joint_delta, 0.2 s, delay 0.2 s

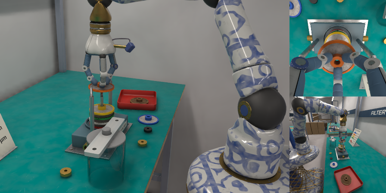R joints 72 34 70 89 -33 80 -42, 478 -192 193, 0 0 -100, 72 69 0, 21, tips 0 -20 146, 15 9 146, -15 9 145. Torso joints 421. Base. Camera 393 639 475, -6 -93 -36, -100 4 5

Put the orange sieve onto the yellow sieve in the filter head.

R499510492524489473509485t500507497i491495496m509496495 B500500500
